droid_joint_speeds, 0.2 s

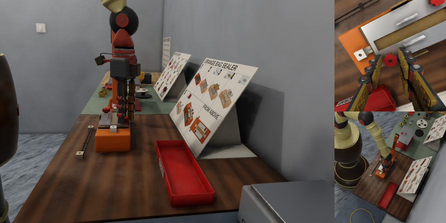R joints 28 21 41 91 0 26 16, 491 -242 91, 0 0 -100, 69 72 0, 31. Torso joints 259. Base. Camera 242 -908 312, 50 82 -28, 86 -51 5

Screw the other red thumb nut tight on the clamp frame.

[0.00, 0.01, 0.00, 0.00, 0.00, 0.00, -1.91, 0.76, 0.000, 0.000, 0.000, 0.00]
